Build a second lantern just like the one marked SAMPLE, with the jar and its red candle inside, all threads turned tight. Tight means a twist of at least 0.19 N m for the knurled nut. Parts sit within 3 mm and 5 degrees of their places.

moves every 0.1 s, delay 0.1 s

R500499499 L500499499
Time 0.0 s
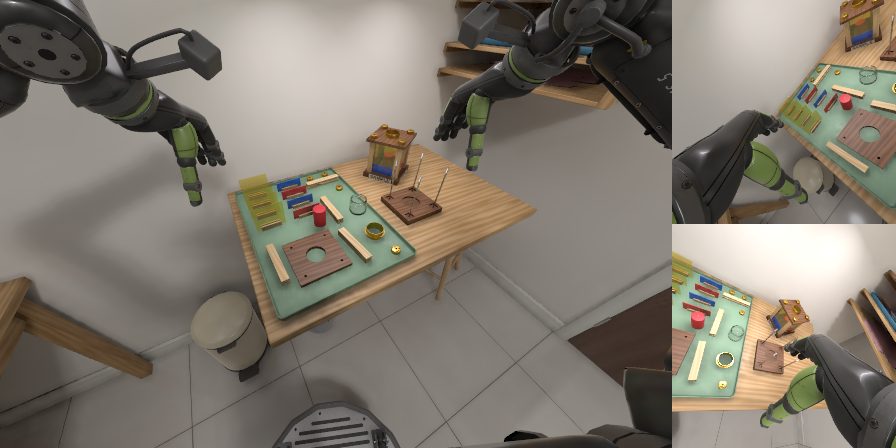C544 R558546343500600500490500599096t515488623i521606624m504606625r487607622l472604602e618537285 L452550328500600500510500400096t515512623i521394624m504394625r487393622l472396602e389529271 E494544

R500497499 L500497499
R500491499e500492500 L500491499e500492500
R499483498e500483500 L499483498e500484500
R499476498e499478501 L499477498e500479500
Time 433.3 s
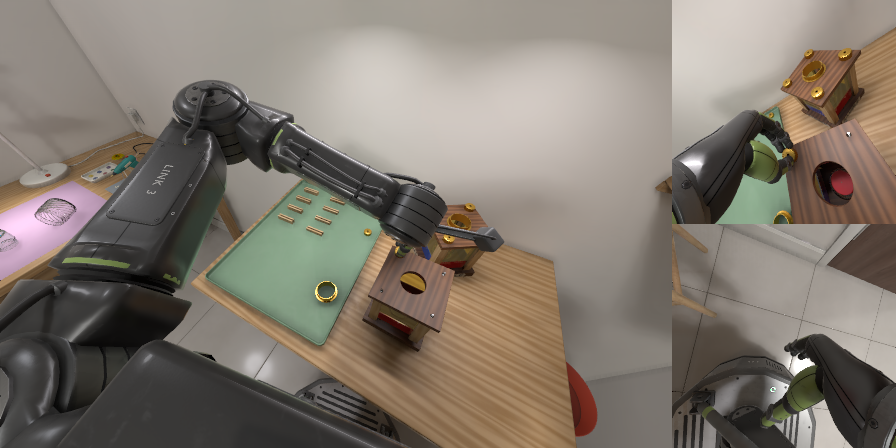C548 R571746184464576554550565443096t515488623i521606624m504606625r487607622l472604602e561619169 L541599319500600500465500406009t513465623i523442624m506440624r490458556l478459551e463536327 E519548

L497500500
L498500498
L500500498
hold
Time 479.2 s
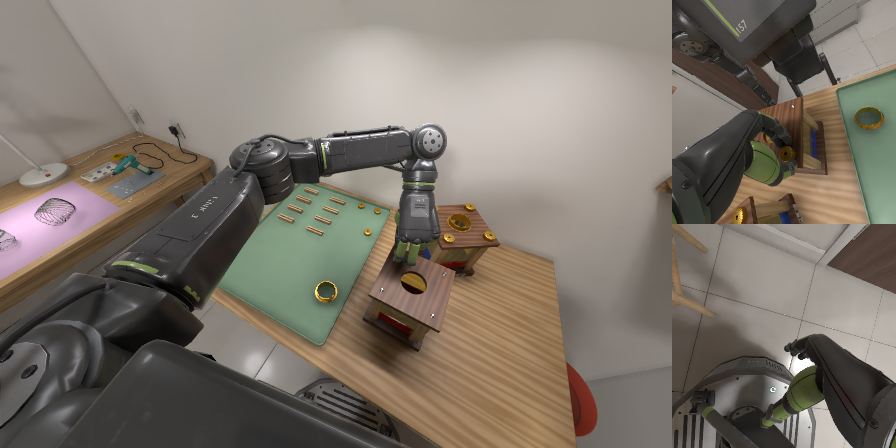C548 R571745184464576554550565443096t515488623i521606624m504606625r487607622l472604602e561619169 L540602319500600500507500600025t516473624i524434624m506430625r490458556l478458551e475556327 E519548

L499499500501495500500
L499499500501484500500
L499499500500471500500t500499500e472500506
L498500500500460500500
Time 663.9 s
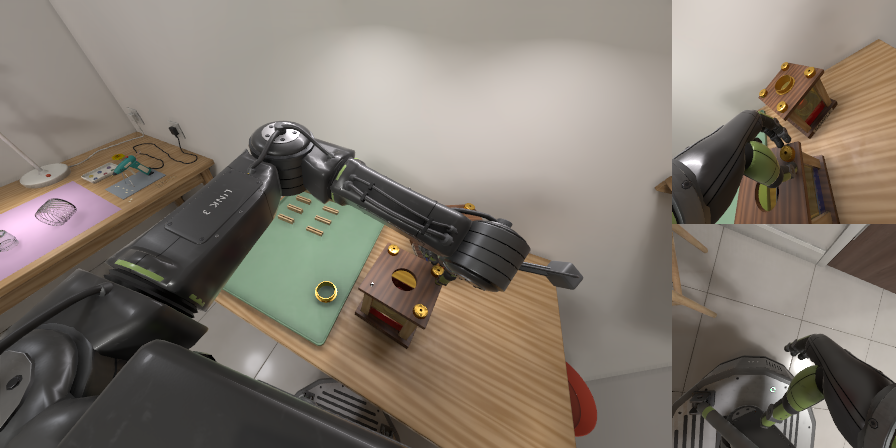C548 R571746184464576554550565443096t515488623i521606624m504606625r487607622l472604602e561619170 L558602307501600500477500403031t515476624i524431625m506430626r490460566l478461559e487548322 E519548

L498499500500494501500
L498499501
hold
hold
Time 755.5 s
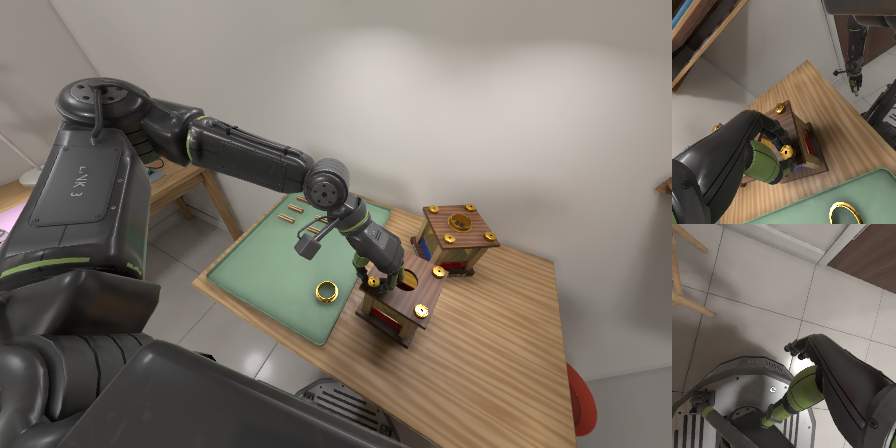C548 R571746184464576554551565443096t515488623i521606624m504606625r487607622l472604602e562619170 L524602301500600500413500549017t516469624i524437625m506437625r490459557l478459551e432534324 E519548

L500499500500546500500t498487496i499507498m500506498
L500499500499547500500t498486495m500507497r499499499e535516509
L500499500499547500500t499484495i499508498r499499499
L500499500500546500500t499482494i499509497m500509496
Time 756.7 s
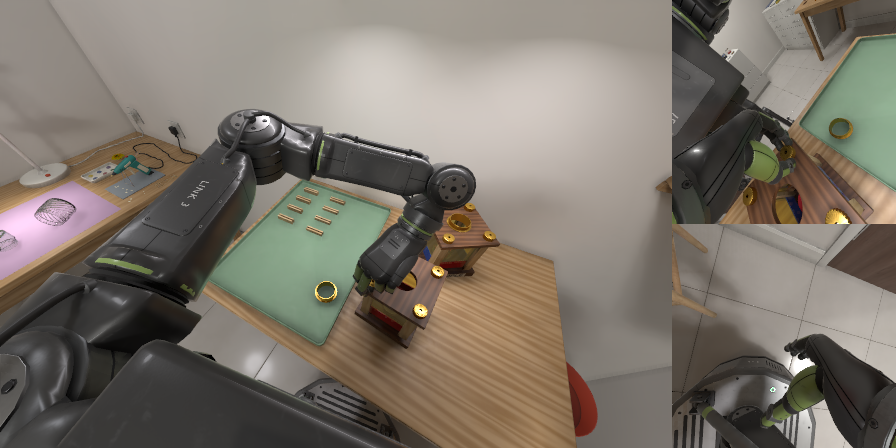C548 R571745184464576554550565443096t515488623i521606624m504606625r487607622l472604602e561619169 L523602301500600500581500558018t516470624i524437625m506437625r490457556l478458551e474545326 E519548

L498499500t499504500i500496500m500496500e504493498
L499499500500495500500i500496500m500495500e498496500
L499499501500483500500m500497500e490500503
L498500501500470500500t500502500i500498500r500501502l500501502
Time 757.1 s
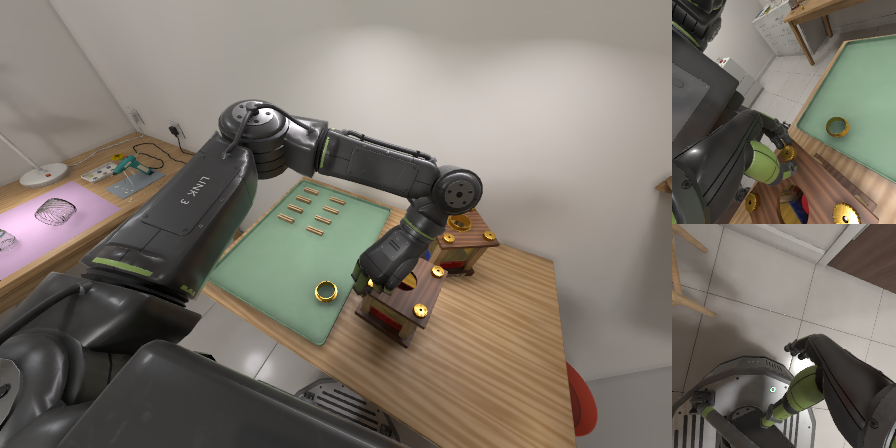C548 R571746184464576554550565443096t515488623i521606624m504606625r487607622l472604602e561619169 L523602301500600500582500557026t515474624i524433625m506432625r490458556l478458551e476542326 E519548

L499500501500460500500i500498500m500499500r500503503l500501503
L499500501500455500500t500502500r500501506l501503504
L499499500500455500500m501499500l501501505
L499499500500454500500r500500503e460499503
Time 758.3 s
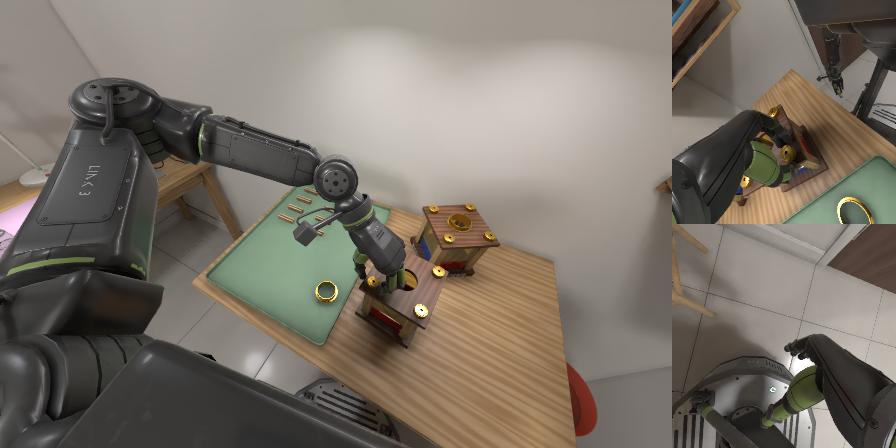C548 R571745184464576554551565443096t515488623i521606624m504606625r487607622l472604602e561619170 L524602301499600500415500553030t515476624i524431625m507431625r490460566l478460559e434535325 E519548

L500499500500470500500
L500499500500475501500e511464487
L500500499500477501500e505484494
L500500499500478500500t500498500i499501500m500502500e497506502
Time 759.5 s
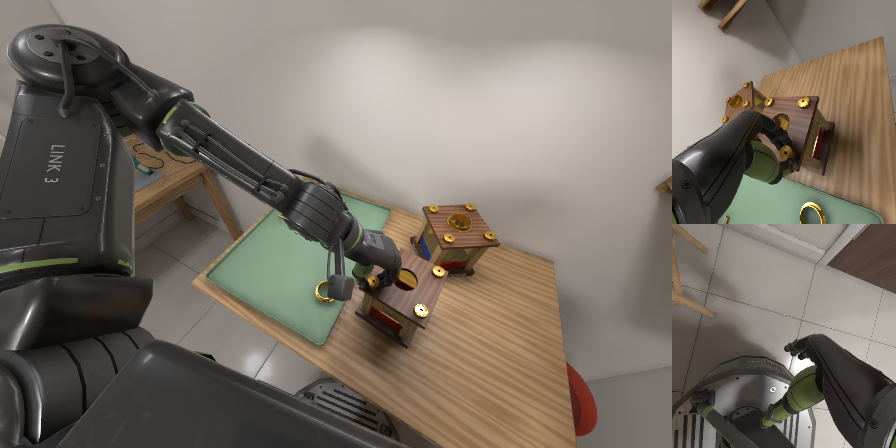C548 R571745184464576554550565443096t515488623i521606624m504606625r487607622l472604602e561619170 L523602301500600500401500485017t516469624i523437625m506436624r490460564l479460558e434522321 E519548

L500499501500525500500t501475491i499511497m500513495r500500497l500500498
L501499501500525500500t500480493i499509497m499511496l500500498e496511504
L501499501500524500500t500481493i499508497m499510496r500500497l500499498e489536512
L500499501500526499500t499485495i499505499m500507498r500500497l501499498e489546513
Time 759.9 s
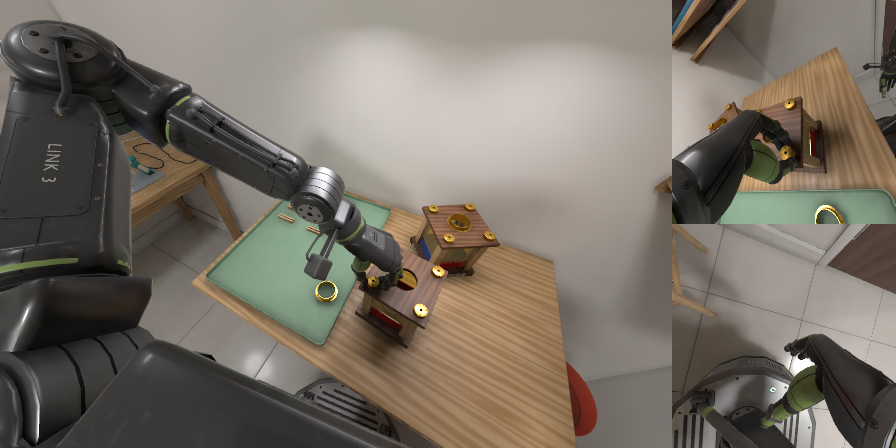C548 R571746184464576554551565443096t515488623i521606624m504606625r487607622l472604602e561619170 L523602301499600500402499520017t517469624i524438625m506437624r490460561l479460555e434521320 E519548

L500499501500533499500t499486496i499504499m500506498l500499498e497555514
L501499501500540500500m500507498r500499497l500499498
L500500501499544500500t499487496l500500498
L501500501499546500500m500506497l500499498
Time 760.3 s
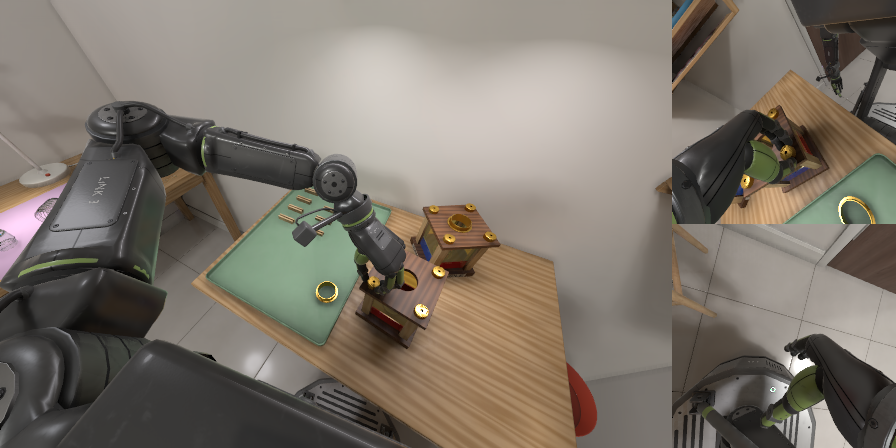C548 R571746184464576554551565443096t515488623i521606624m504606625r487607622l472604602e562619170 L523602301500600501425500566018t516469624i523437625m506436625r490459558l478459552e433542326 E519548

L500499501500548500500t498488497i500505499m500506498r500499499
L500499500500548500500t498488496e542509506
L500500500500547500500t498487496i499506498m500507497r499498499
L500499500500547501500e544502501
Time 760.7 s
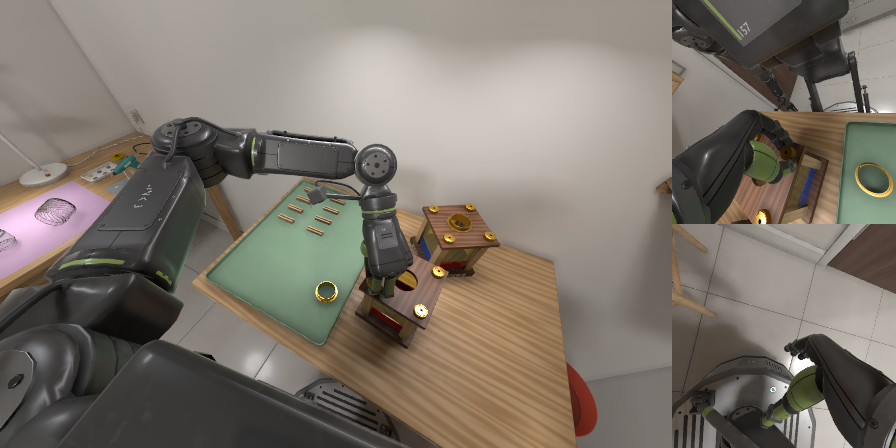C548 R571746184464576554550565443096t515488623i521606624m504606625r487607622l472604602e561619169 L523602301501600500486500599018t516469624i524437625m506436625r490458556l478458551e448549329 E519548

L500499500501547501500t498488496i499504498m500506497e544494498
L500499500501547500500t499487496i499505499e541492496
L499499500500547500500t499485495i499506498m500507497
L499499500501546501500e535488492
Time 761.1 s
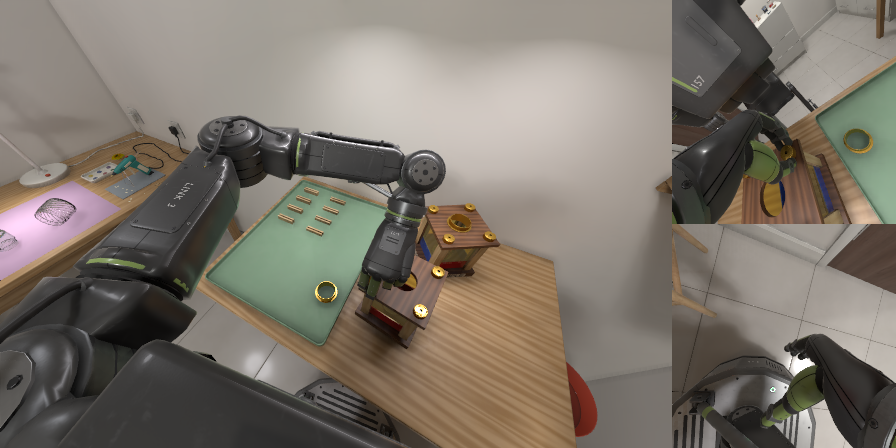C548 R571746184464576554550565443096t515488623i521606624m504606625r487607622l472604602e561619169 L523602301501600500553500585018t516469624i524437625m506436625r490457556l478458551e465548328 E519548

L499499499501536501500t499494498i500502499m500503499e527481492
L498499499501523501500t500501500i500499500m500499500e516483494
L498499500500511500500t500503500i500497500m500497500
L498499500500504500500t499504500i500495500m500495500
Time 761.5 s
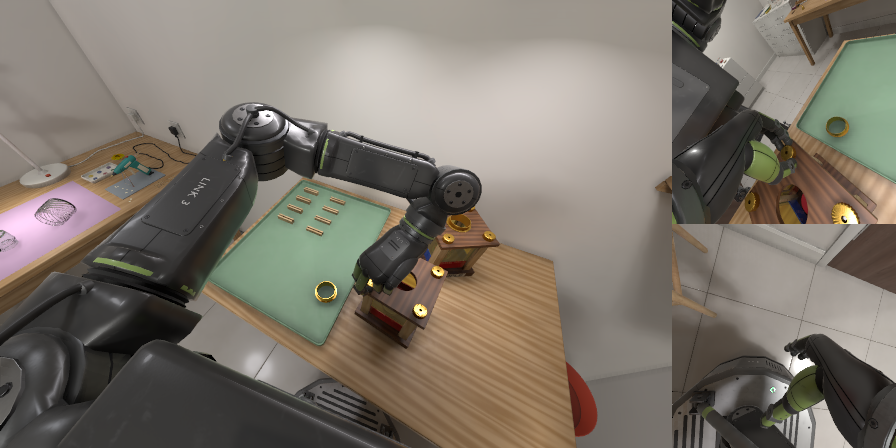C548 R571746184464576554550565443096t515488623i521606624m504606625r487607622l472604602e561619170 L523602301500600500585500553020t517471624i524436625m506436625r490457556l478458551e476543326 E519548

hold
Li500498500
Lt500502500r500501502l500501501
Lt499502500i500499500m500499500r501503503l501503503
L499499501501499500500r500502506l500501504
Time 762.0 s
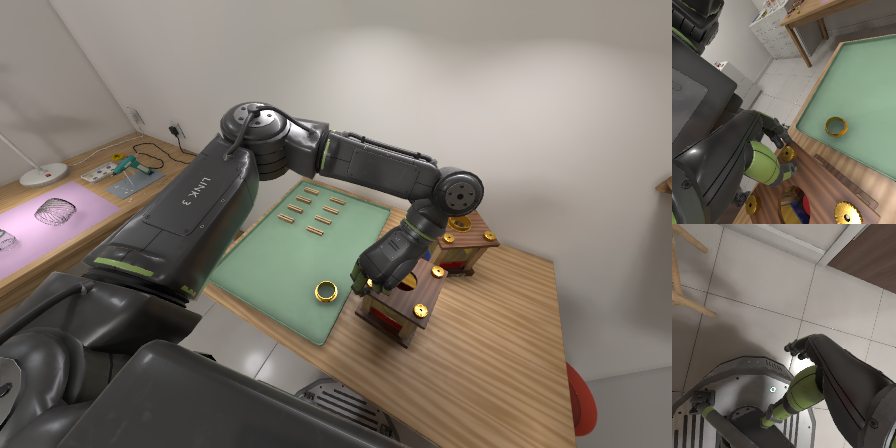C548 R571746184464576554550565443096t515488623i521606624m504606625r487607622l472604602e561619170 L523602301500600500586500551028t516474624i524432625m506431625r490457556l478458551e476542326 E519548

L499499502501491500500r500501504l500501503
L499500503500479500500r500500503l500499504e489499503
L499500502500467500500r500500502l501501504
L499499501500458500500r500500502l501501504e472501506
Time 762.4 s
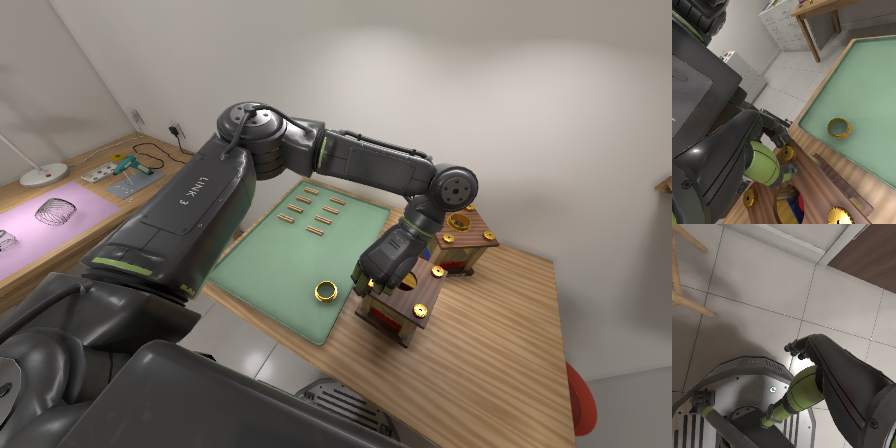C548 R571746184464576554550565443096t515488623i521606624m504606625r487607622l472604602e561619170 L523602302500600500577500564030t515476624i524431625m506431625r490460562l478460555e474542326 E519548

L499499500500455500500r500500502
L499499501500454500500r500500502e462499504
L498500500500454499500r500500502
L498499500500454499500r500500502e457495500
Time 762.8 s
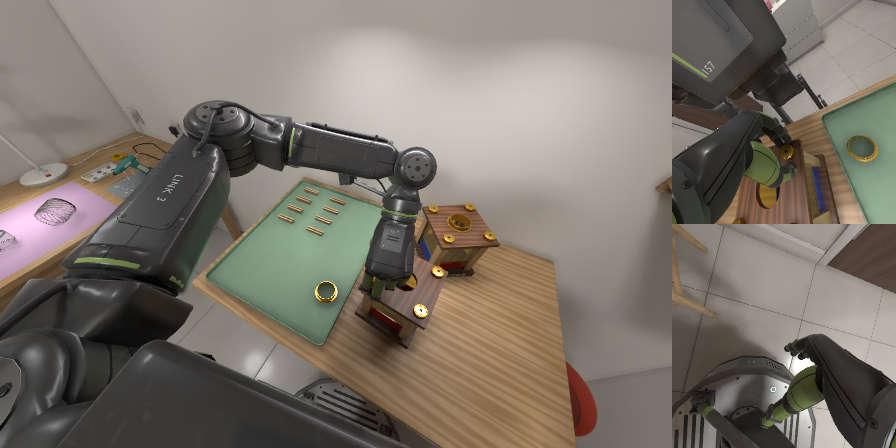C548 R571746184464576554550565443096t515488623i521606624m504606625r487607622l472604602e561619169 L523602302499600501522500598030t515476624i524431625m506431625r490460564l479461559e461542328 E519548

L499499499500454499500
L499500499500454500500e461488494
L499500500500454500500
L500499500500454499500e469476488
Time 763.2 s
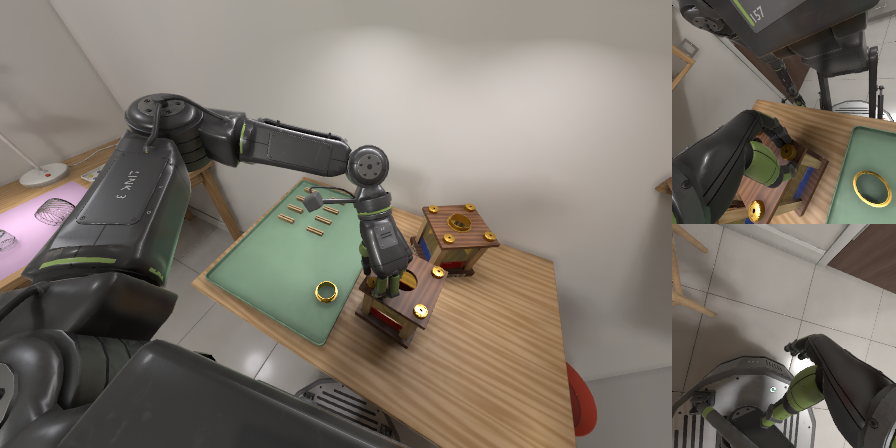C548 R571746184464576554550565443096t515488623i521606624m504606625r487607622l472604602e561619170 L523603302499600500453499588030t515476624i524431625m506431625r490460566l479461559e443539327 E519548

L500499499500457499500
L500499499500462500500
L500499499500467500500e502457484
L500499499500478500500
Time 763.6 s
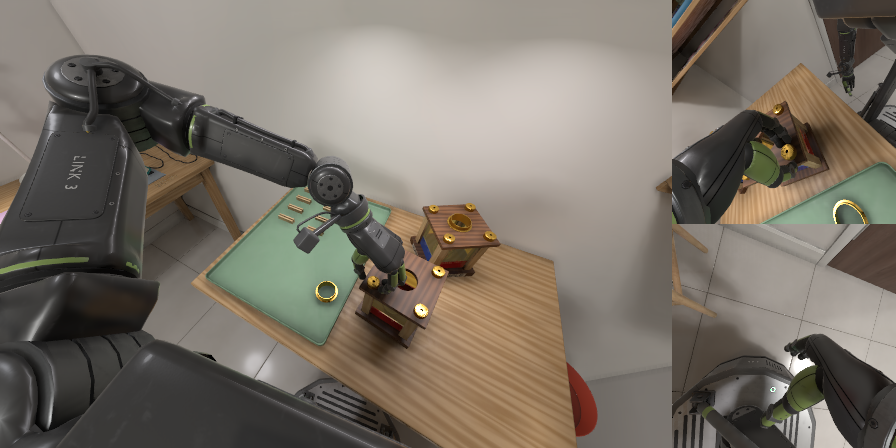C548 R571745184464576554550565443096t515488623i521606624m504606625r487607622l472604602e562619169 L524602302499600500410500543030t515476624i524431625m506431625r490460566l479461559e434527322 E519548

L500499500500487500500
L500500501500490500500
L500500500500491500500e518470486
L500499501500491500500
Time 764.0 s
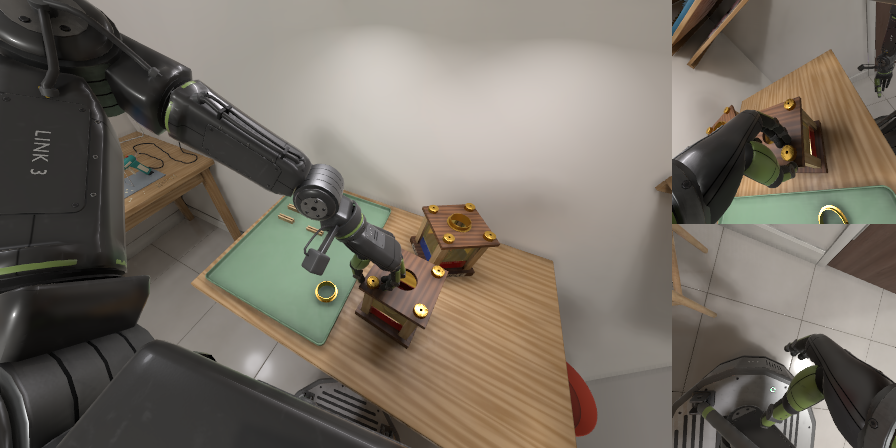C548 R571745184464576554550565443096t515488623i521606624m504606625r487607622l472604602e561619169 L523602301500600500402500519030t515476624i524431625m506431625r490460566l479461559e438513317 E519548

L501499501501491500500e525466481
L500500499500491500500e516482488
L499500498499491500500e491510507
L499500501499491500500e478527517
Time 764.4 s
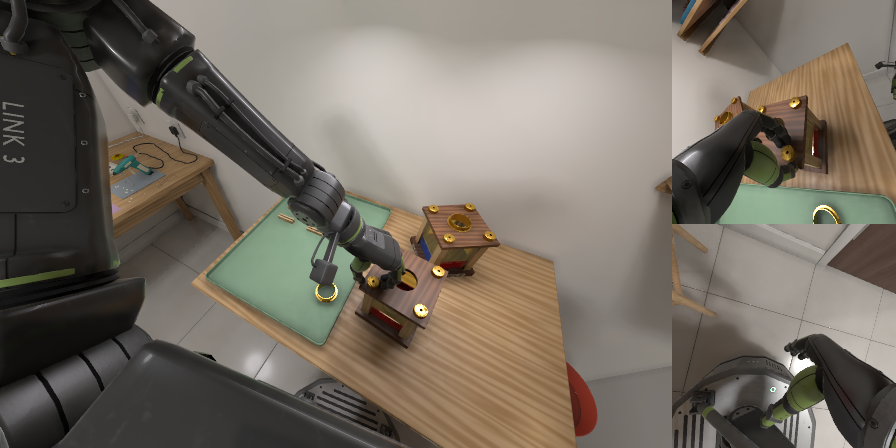C548 R571746185464576554550565443096t515488623i521606624m504606625r487607622l472604602e561619170 L524602301500600500400500506030t515476624i524431625m506431625r490460566l479461559e446502310 E519548

L499499503500490500500t500496500i500503500m500504500
L499499502500489500500
L500499501500488500500t500496500i500503500
L501499500501492500500t500496500i500503500m500504500
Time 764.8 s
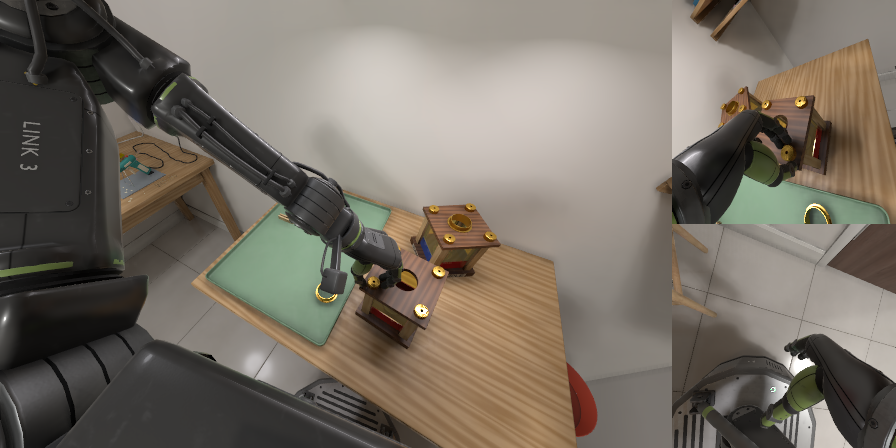C548 R571745184464576554551565443096t515488623i521606624m504606625r487607622l472604602e562619169 L524602301500600499400500490025t515473624i524433625m506433625r490460566l479461559e439511316 E519548

Li500503500
Lt500501500i500501500m500500501
L500500501499502500500t501491498i499502500m500502499r500500499l500500499
L499500500499511500500t502479493i499508497m500508496r500500497l500500497e498499499
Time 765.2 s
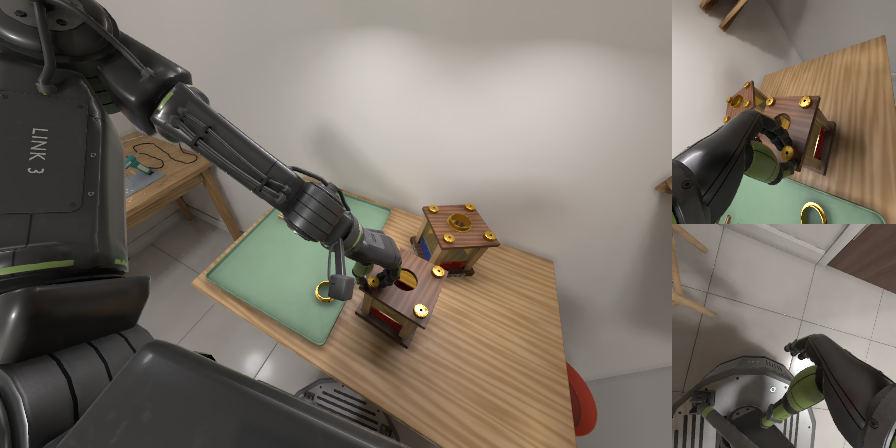C548 R571746184464576554550565443096t515488623i521606624m504606625r487607622l472604602e561619170 L524602301500600500401500483021t515472624i524435625m506436625r490460566l479461559e438514317 E519548

L499500500500520500500t503470488i498513496m500513494l501500497e502493496
L500500501500522500500t503474490m500512495r500500497e502494497
L501499501500520500500t502475490i498513496m500513495r500500497l501499498
L501499501500519499500t502474490l501500498e484533514
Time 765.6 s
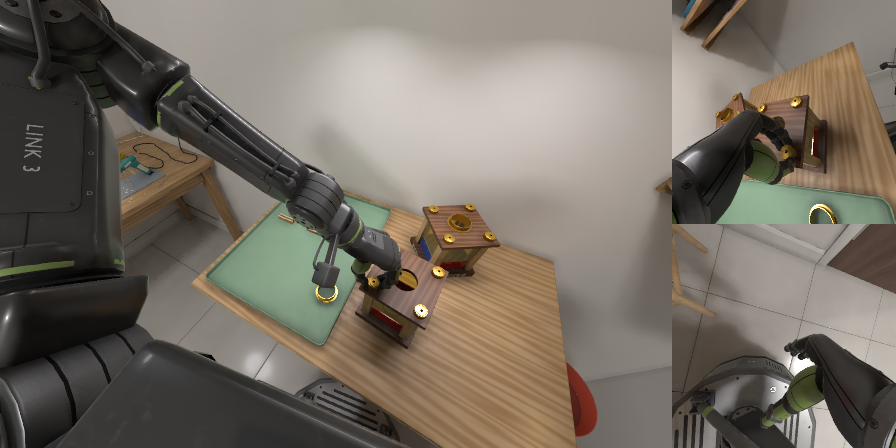C548 R571746184464576554550565443096t515488623i521606624m504606625r487607622l472604602e561619170 L523602301499600500400500507017t516468623i524436625m506437624r490460563l479461557e439512316 E519548

L500499501500519499500t501474490i498512496m499512495r500500497l500500498e483543516
L500499501500519500500t501477492i498510497m499510496r500500497l500500498e488543514
L500499501500527500500t500481494i499508498m500508497l500500498e493552515
L500499501500538500500t499484495i499507498m500506497r500499497l500499498
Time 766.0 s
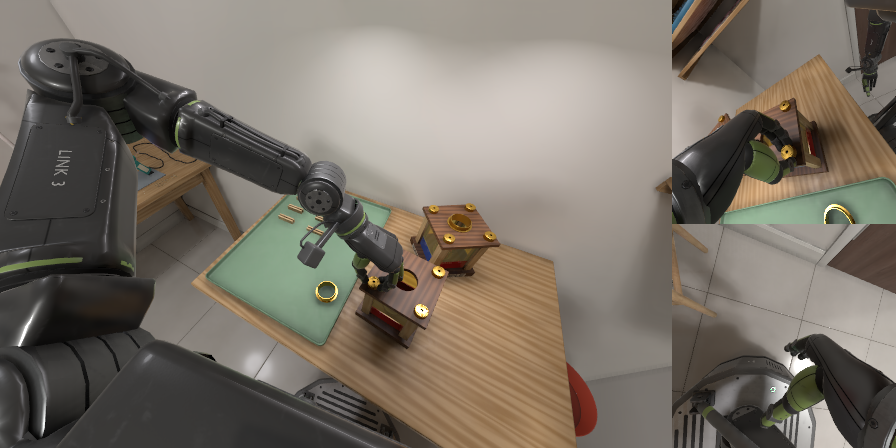C548 R571745184464576554550565443096t515488623i521606624m504606625r487607622l472604602e562619169 L524602301500600500406500535016t516469624i523437625m505438625r490460560l479461554e433527322 E519548

L500500502500544500500t499487496i499507498m500505498
L500500501500546500500t498490497i499505498m500505498l500499499
L500499501500546500500t498491497i499506498r499499499l500499499e535514508
L500499501500546500500t498490497i499507498m500506498
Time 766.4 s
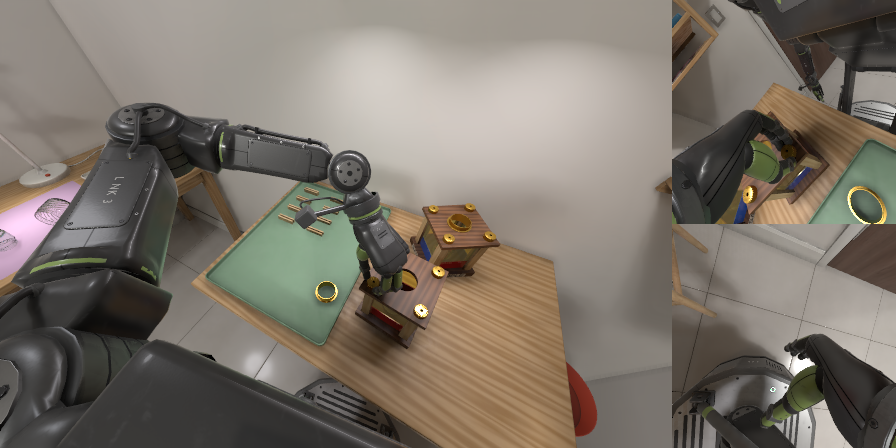C548 R571746184464576554550565443096t515488623i521606624m504606625r487607622l472604602e561619170 L523602301500600500444500583017t516468624i524435625m505437625r490459557l479460552e439544328 E519548

L499499501500547500500t499490497r500498499l500499499e542505504
L499499501500547500500t499486496i499509498m500508497
L499499501500546500500t500485495m500509496e542497498
L499499501500546500500t500484495i499510497m500510496e539493496
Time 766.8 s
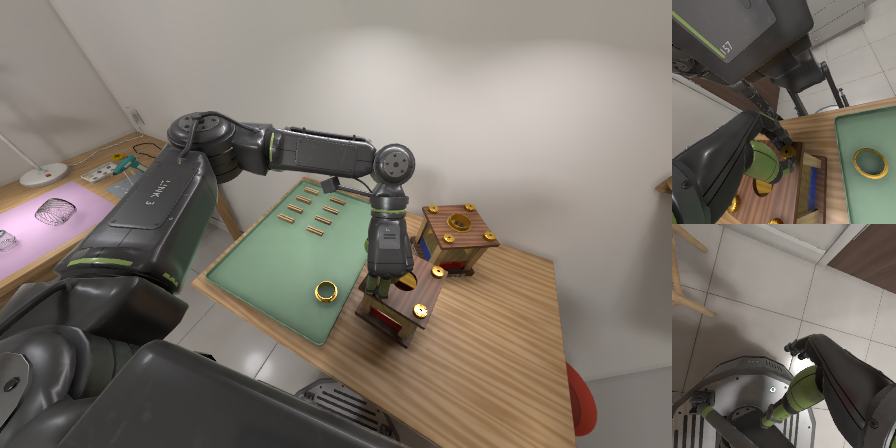C548 R571746184464576554550565443096t515488623i521606624m504606625r487607622l472604602e561619170 L523602302500600500511500599017t515468624i524436625m505436625r490458556l478458551e457547329 E519548

L499499501501546500500t500485495i499509497e537493494
L499499501500546500500t500487496i499507498m500508497
L499499501500537500500t500494499i499503500m500504499e524492493
L499499501500523500500t500501500i500499500m500499500e515484494
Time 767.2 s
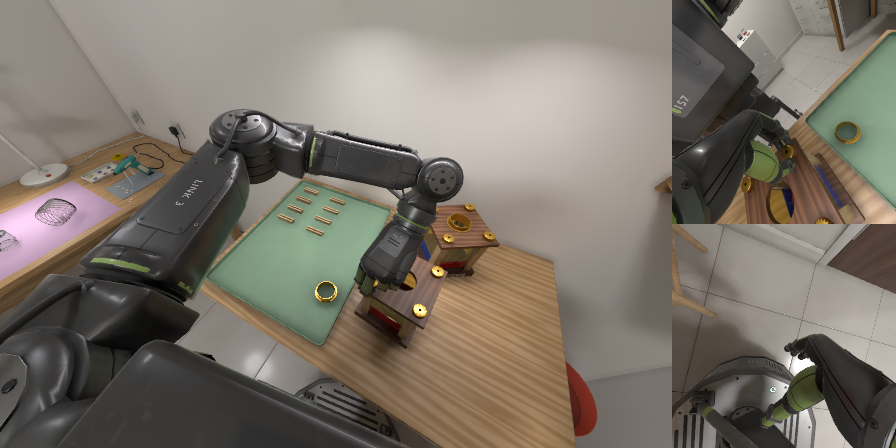C548 R571746184464576554550565443096t515488623i521606624m504606625r487607622l472604602e561619170 L523602302500600500572500569017t515469624i524437625m505437625r490457556l478458551e472545327 E519548

L498499501501511500500t500502500i500497500m500497500
Lt500504500i500495500m500495500
L499500501500492500500t500505500i500495500m500495500r500502502l500501501
L499500500500480500500t501505500m501497500r500502506l501502505e489500503
